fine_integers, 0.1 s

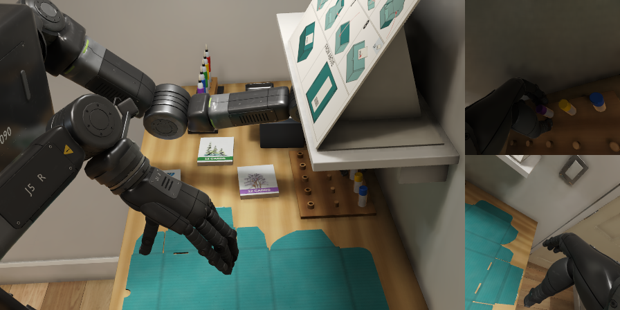R 408 -200 261, 0 0 -100, 100 0 0, 96, tips 15 -12 123, 21 106 124, 4 106 125, -13 107 122, -28 104 102. L 644 358 37, 5 1 -100, -85 -52 -5, 29, tips 14 -25 125, 24 -69 125, 6 -68 125, -10 -40 66, -22 -39 59. Base. Camera 598 -794 807, -17 83 -54, 99 17 -5
40840,-20039,26097,22222,22201,60,9600,1494,-1205,12306,2111,10566,12424,395,10633,12532,-1254,10669,12162,-2815,10436,10223,64424,35780,3669,-27038,15219,-609,2883,1448,-2469,12455,2373,-6869,12535,589,-6835,12483,-1009,-4041,6573,-2163,-3947,5931,0,0,0

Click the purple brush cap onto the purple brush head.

40811,-20042,26104,22222,22207,64,9600,1492,-1200,12307,2112,10562,12425,393,10631,12533,-1256,10666,12164,-2815,10434,10224,64401,35769,3087,-27359,15391,-62,2847,1462,-2543,12413,2394,-6828,12529,587,-6839,12479,-1016,-4027,6493,-2146,-3876,5865,3,9,-4
